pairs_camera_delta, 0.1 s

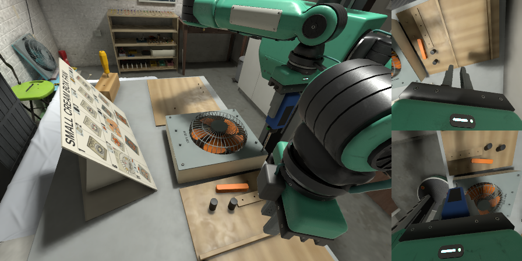R 231 -52 490, -8 75 65, -95 15 -29, 42. L 120 142 286, -7 74 66, -16 65 -74, 18. Base. Camera 1302, 8 -74 -66

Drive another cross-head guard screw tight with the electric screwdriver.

R: position x=+0 y=-15 z=-9 rotation rx=+0.1 ry=-0.1 rz=-0.1 grip=-10 | L: position x=+0 y=+0 z=+0 rotation rx=-0.1 ry=+0.0 rz=+0.0 | base forward=+0 left=+0 turn_left=+0.0
